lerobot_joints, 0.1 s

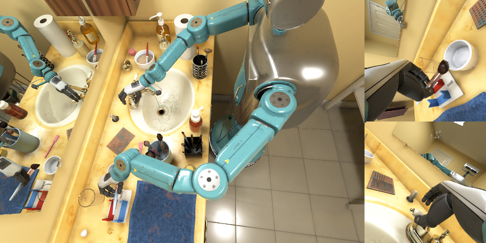R joints 83 -4 -97 50 22 -28 75, 682 120 76, 37 27 -89, 82 37 45, 40, tips 15 18 124, 21 74 125, 5 74 125. L joints 92 60 -94 73 44 -60 34, 609 556 109, -8 47 -88, -97 -24 -4, 9, tips 16 -34 124, 22 -58 125, 4 -58 125. Torso joints 292. Base. Camera 274 541 859, 14 -40 -91, -98 -15 -8
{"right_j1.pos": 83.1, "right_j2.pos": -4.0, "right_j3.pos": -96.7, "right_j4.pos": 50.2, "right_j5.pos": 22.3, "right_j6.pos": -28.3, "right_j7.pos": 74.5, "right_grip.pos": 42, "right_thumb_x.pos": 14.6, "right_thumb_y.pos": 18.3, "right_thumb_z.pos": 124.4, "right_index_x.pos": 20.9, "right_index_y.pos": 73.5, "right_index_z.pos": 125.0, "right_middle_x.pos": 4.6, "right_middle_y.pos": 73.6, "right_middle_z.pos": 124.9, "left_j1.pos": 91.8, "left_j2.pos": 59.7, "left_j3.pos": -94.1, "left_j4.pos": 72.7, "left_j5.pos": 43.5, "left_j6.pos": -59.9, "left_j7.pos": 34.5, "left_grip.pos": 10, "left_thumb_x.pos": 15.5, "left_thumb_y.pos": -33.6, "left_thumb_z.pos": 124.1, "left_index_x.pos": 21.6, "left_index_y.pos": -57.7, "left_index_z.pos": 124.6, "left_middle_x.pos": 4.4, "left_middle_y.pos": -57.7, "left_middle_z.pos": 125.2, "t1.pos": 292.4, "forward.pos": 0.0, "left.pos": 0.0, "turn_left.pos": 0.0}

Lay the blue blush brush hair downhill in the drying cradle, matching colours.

{"right_j1.pos": 82.0, "right_j2.pos": -10.1, "right_j3.pos": -95.1, "right_j4.pos": 41.2, "right_j5.pos": 20.2, "right_j6.pos": -30.9, "right_j7.pos": 76.4, "right_grip.pos": 40, "right_thumb_x.pos": 15.2, "right_thumb_y.pos": 20.8, "right_thumb_z.pos": 124.2, "right_index_x.pos": 20.8, "right_index_y.pos": 72.8, "right_index_z.pos": 125.8, "right_middle_x.pos": 3.8, "right_middle_y.pos": 73.1, "right_middle_z.pos": 125.3, "left_j1.pos": 88.7, "left_j2.pos": 65.4, "left_j3.pos": -93.9, "left_j4.pos": 70.6, "left_j5.pos": 43.0, "left_j6.pos": -45.5, "left_j7.pos": 25.4, "left_grip.pos": 0, "left_thumb_x.pos": 18.3, "left_thumb_y.pos": -50.2, "left_thumb_z.pos": 118.2, "left_index_x.pos": 20.3, "left_index_y.pos": -44.9, "left_index_z.pos": 119.5, "left_middle_x.pos": 4.5, "left_middle_y.pos": -54.4, "left_middle_z.pos": 123.9, "t1.pos": 292.4, "forward.pos": 0.1, "left.pos": 0.0, "turn_left.pos": 0.0}
